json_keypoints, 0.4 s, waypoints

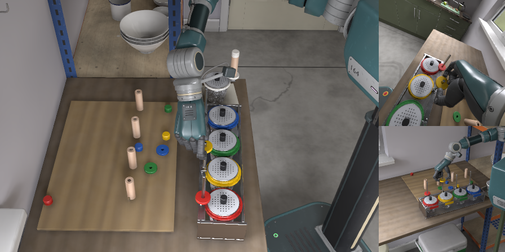R 500 -40 171, -23 11 -97, 49 87 -2, 19, tips 17 23 106, 17 70 108, 6 43 68, -10 41 60, -21 40 54. Base. Camera 829 629 1047, -27 -63 -73, -92 38 1
{"arm": {"points": [527.3, -53.5, 286.8, 490.5, -57.6, 171.0, 509.9, -23.4, 170.3], "thumb": [16.9, 22.6, 106.2], "index": [16.8, 70.4, 107.9], "middle": [6.4, 43.4, 68.2], "ring": [-10.2, 40.5, 60.2], "little": [-21.4, 40.4, 54.3]}, "base": [0.0, 0.0, 0.000]}

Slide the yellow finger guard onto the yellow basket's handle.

{"arm": {"points": [528.7, -53.1, 229.8, 493.0, -55.6, 113.9, 510.7, -24.6, 113.3], "thumb": [16.5, 24.0, 105.3], "index": [16.8, 66.1, 106.7], "middle": [6.4, 43.4, 68.3], "ring": [-10.4, 40.9, 60.2], "little": [-20.9, 40.4, 54.2]}, "base": [-0.1, -0.1, 0.000]}
